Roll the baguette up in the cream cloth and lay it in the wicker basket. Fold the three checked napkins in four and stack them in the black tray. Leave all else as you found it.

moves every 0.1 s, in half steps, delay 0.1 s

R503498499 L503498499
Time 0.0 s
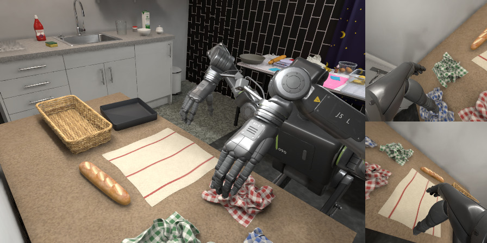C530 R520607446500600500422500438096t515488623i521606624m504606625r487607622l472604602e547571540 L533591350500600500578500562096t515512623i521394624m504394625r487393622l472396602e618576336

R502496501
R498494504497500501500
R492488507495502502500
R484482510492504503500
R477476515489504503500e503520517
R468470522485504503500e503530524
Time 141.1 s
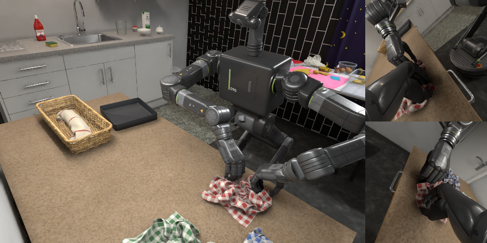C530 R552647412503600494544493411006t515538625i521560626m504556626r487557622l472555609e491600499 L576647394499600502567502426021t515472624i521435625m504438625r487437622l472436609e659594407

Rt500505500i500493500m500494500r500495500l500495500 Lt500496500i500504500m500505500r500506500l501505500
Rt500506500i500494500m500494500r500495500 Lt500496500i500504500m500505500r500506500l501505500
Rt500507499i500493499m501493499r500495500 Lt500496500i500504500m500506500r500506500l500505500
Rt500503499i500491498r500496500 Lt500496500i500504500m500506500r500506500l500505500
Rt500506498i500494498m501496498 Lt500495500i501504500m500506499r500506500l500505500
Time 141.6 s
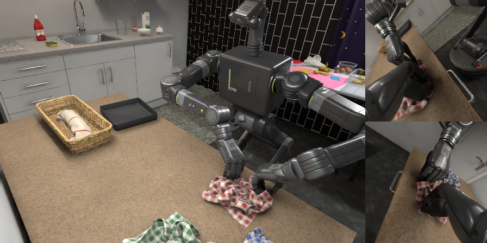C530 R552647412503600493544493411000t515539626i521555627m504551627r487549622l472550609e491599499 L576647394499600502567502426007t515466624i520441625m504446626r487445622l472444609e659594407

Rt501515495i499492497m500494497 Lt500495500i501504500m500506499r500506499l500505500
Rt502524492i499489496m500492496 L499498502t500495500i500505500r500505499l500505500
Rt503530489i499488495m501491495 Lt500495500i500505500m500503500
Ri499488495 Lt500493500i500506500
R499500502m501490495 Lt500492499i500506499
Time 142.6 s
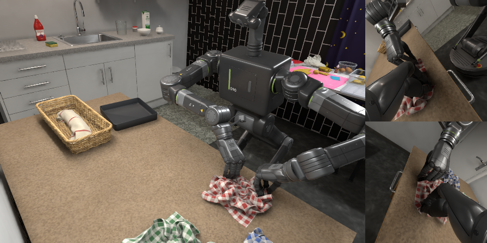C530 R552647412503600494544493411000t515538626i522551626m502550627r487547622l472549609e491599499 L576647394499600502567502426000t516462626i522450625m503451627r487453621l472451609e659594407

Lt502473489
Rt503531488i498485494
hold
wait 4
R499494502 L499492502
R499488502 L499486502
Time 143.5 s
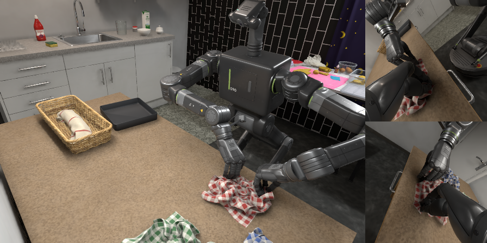C530 R552647412503600494544493411000t516539626i524551626m502550627r487547622l472549609e491599499 L576647394499600502567502426000t516459625i523448626m503452626r487453621l472451609e659594407

R499482502 L499478502
R501476503 L501476503
R500472504t504521491 L501472503
R500472504 L501472503
R501472503 L501472503
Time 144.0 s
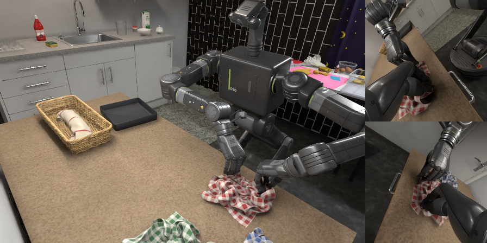C530 R552642412503600494544493411000t514548624i524548625m503546625r487547622l472549609e490597499 L576642394499600501567502426000t516458625i523448626m503452626r487453621l472451609e659593407

R501472503t501498500i497501500m501502500r500502500 L501474503
R501476503t501495500i497502500m501504500r500504500l500503500 L499476502
R499482502 L499480502
R499488502t501498499i499498499
Rt501500500i500497499m499502501
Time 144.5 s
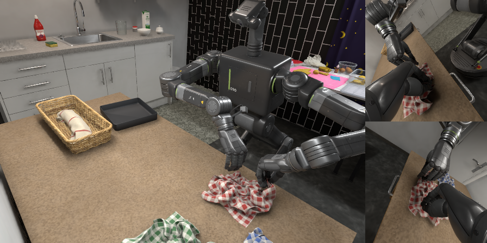C530 R552637412503600494544493411000t514546623i522552626m504549624r487551622l472552609e490595499 L576637394499600501567502426000t516458625i523448626m503452626r487453621l472451609e659592406

Rt501501499
Rt502500499
Rt501499500 L500496504
Rt501499500
R496496507t501496501i501502501m499505502r500503500l500503501 L501490503500498500500
R490492515501504498500t501482502i501514502m499516503r500513501l498513502 L499482502500494500500
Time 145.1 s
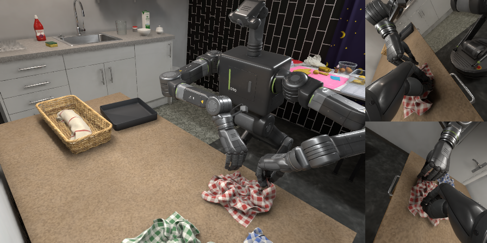C530 R552637412503600494544493411000t514546622i522551626m503549625r487551622l472552609e490594499 L576637394499600502567502426000t516458625i523448626m503452626r487453621l472451609e659592406

R481488524503508495500t500467502i502530502m498532504r500523501l500523502 L497468501500492500500
R473484535504512493500t500467500i500529499m500527500r500524500l501526500e471492526 L495456502501488503500
R466484541505514491500t500479499i498518498m501514498r501516499l501518498e465492534 L495446502501486503500
R461482545505516491500i498508498m502508497r501511499l501510498 L492442503501484503500
R461482545505516491500i499503499m501505499r500507499l501506499 L491438504502482501500
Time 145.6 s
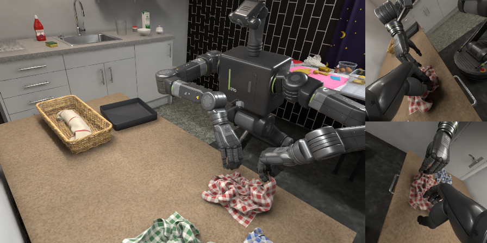C530 R547634418507600495537493408056t515511624i523583627m502580627r487578622l472581611e484593504 L575629394498600502573503432000t516458625i523448626m503452626r487453621l472451609e660591407

R461482545505518491500r500504500 L489440503502482501500
R462482543505518489500t500500501i499500500 L489440503502482501500
R462482543505518489500t500501501i499499500m501500500 L485442503501482503500e497486496
R462484543505516487500 L484442505501482503500e493490496
R463484542503518486500 L484442505501482503500e489494495
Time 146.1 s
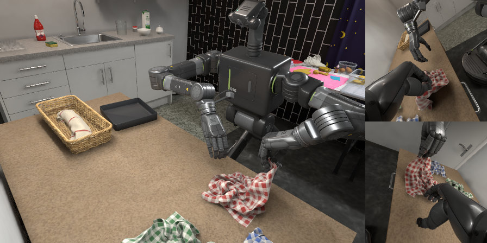C530 R538630429515599497522494403062t514508624i521585626m503585626r488585622l473587610e475593515 L572615394496600503582505443000t516458625i523447626m503452626r487453621l472451609e659588406

R463484542502518483500 L481442506501482503500e486494493
R461488541501518480500 L478444507501480503500
R460488538500520478500 L472442510501480503500
R458488537500520478500 L471444512501480503500
R461488536500520478500 L470444514500482504500
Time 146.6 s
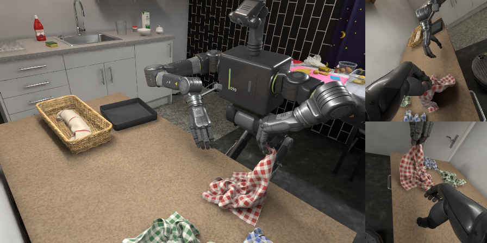C530 R529627438529595495506493400061t514509625i521585626m504585626r488585622l473587610e468596529 L567601395493600503590507458000t516458625i523447626m503452626r487453621l472451609e656587405

R459488535499518479500 L469444513500482504500
R462488534499518479500 L468446515501482503500
R460490534499518479500e485506560 L465446516501480503500
R461490532500520478500 L464450518501480503500e463484485
R461492532500520478500 L463452519501480503500
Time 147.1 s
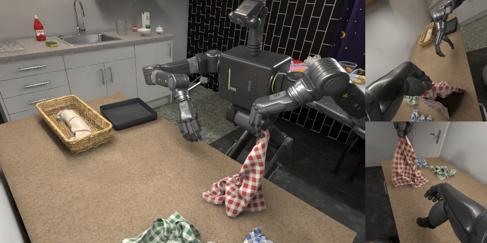C530 R519624446545589489488493401061t514509625i521585626m504585626r488585622l473587610e464599545 L559588398490600503596510473000t516457625i524447627m503452626r487453621l472451609e648586401

R459490531500520478500 L463454519501480503500
R462492530499518479500 L463460519501482503500
R463492528499518479500 L463462519500482504500
R464494526499520479500 L464464522498482504500
R465494525499520479500 L463464524498482504500
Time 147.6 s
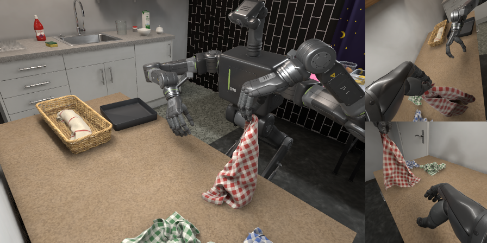C530 R510622452558579480471497404061t514509625i521585626m504585626r488585622l473587610e463601559 L550578402488599502599512489000t517457625i524447627m503452626r487453621l472451609e639582398

R468494524494520481500 L460464525499482502500
R468494524491520482500 L459466526501482503500
R468494524489520483500 L459468528499482502500
R468496522489522483500 L458470530499482502500
R469496520488522485500 L455470531499482502500
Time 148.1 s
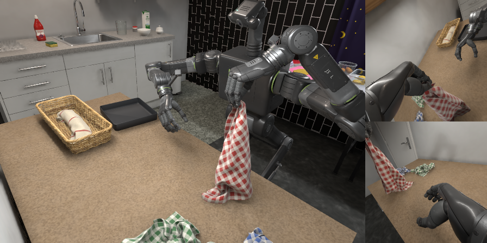C530 R502621457565568466455499411061t514509625i521585626m504585626r488585622l473587610e464603572 L540570407486599499599514504000t517457625i524446627m503452626r487453621l472451609e628577396

R468496519489520486500 L455472531500480504500
R469496518490520484500 L454472533498480504500
R469496516489522483500 L453476534499482502500
R470498514489522483500 L452476536499482502500e451464508
R471498512489520486500 L455480535501484503500
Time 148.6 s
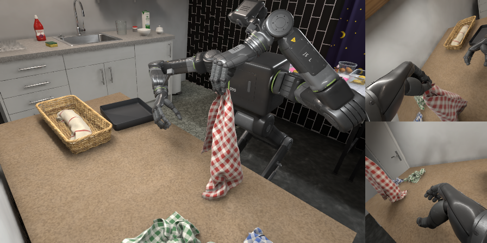C530 R494620461566555448439498421061t514509625i521585626m504585626r488585622l473587610e467605583 L528564415485599496597516520000t517457625i524446627m503452626r487453621l472451609e615570397

R477498510491516486500 L459482531498484504500
R483498507492514489500 L468486524499488502500
R488498505495510493500 L477490518499492502500
R494498504496506495500 L488494510501496503500
R499498502e501494503 L497496505
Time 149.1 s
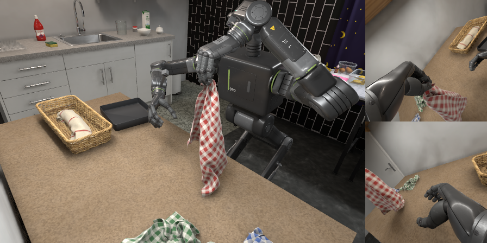C530 R488619462563544436429500430061t514509625i521585626m504585626r488585622l473587610e470607589 L518560421484599494594517531000t517457625i524446627m503452626r487453621l472451609e605563399

hold
L504498502500500500500
hold
hold
hold
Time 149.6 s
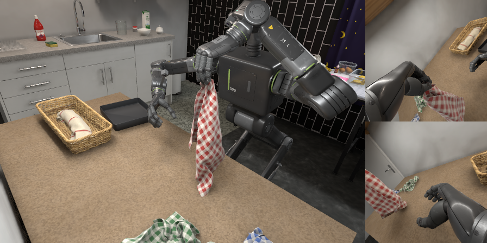C530 R488619462563542435428500431061t514509625i521585626m504585626r488585622l473587610e470606589 L518560422483598495593518532000t517457625i524446627m503452626r487453621l472451609e604563399

R504498500 L503498499
R505498498
hold
hold
hold
